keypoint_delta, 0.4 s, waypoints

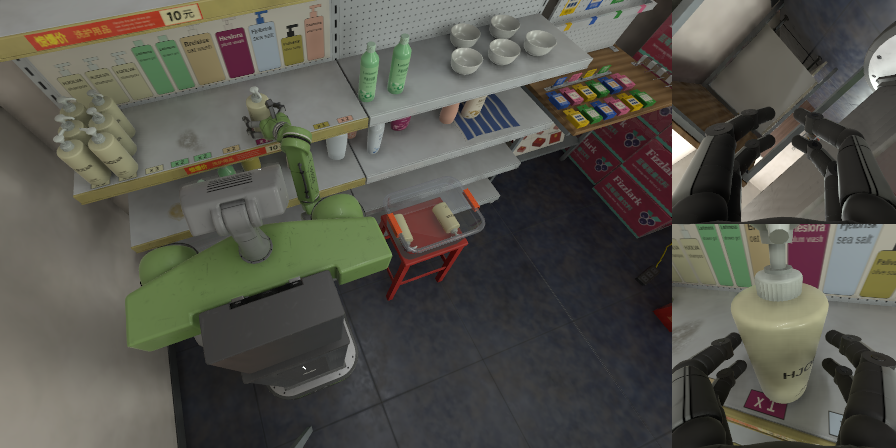R -245 756 807, -54 36 76, 82 0 57, 94, tips 18 -55 146, 18 55 147, -18 55 147, -18 -55 146. L -351 1411 90, 20 19 -96, 65 71 27, 20, tips 18 18 146, 18 -18 147, -18 -18 147, -18 18 147. Base. Camera 1863, 0 88 47, 100 0 0

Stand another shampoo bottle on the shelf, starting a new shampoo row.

R536498544471503374388504456t500500500i500500500m500500500r500500500 L500500500497497499503503501t500500500i500501500m500500500r500500500 B500500500
